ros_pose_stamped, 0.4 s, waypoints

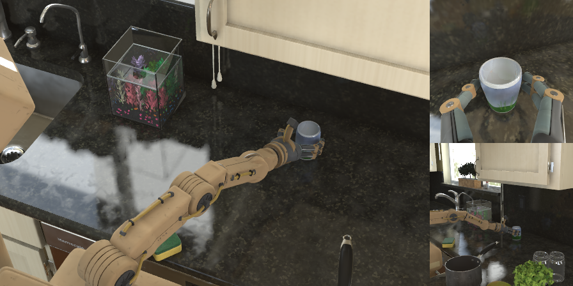R 674 -191 969, 91 -28 -32, -30 -96 0, 66, tips 0 -41 123, 10 39 123, -10 39 123. Camera -557 -510 2223, 64 29 -71, 40 -91 -2
pose: {position: {x: 0.6736, y: -0.1910, z: 0.9687}, orientation: {x: 0.803, y: -0.122, z: 0.577, w: 0.087}}
gripper: {position: 0.0658}
thumb: {thumb_x: 0.0000, thumb_y: -0.0410, thumb_z: 0.1226}
index: {index_x: 0.0097, index_y: 0.0392, index_z: 0.1232}
middle: {middle_x: -0.0097, middle_y: 0.0392, middle_z: 0.1232}

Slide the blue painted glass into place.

pose: {position: {x: 0.6735, y: -0.1913, z: 0.9687}, orientation: {x: 0.802, y: -0.122, z: 0.578, w: 0.087}}
gripper: {position: 0.0547}
thumb: {thumb_x: 0.0000, thumb_y: -0.0373, thumb_z: 0.1221}
index: {index_x: 0.0097, index_y: 0.0331, index_z: 0.1232}
middle: {middle_x: -0.0097, middle_y: 0.0331, middle_z: 0.1232}
